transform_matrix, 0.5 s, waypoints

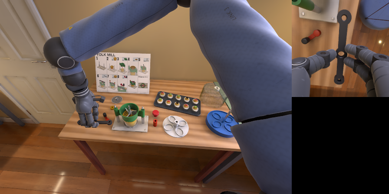R 550 181 124, 0 1 -100, -99 16 0, 16, tips 0 -20 177, 15 19 178, -15 19 178. Base. Camera 139 -15 620, 73 -12 -67, -17 -99 0
matrix: -0.163 -0.987 0.004 0.550 -0.987 0.163 0.008 0.181 -0.009 -0.003 -1.000 0.124; gripper: 0.016; thumb: 0.000 -0.020 0.177; index: 0.015 0.019 0.178; middle: -0.015 0.019 0.178
base: 0.000 0.000 0.000

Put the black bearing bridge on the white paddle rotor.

matrix: -0.134 -0.991 0.001 0.533 -0.991 0.134 0.006 0.078 -0.006 0.000 -1.000 0.175; gripper: 0.002; thumb: 0.000 -0.015 0.174; index: 0.015 0.015 0.177; middle: -0.015 0.014 0.177
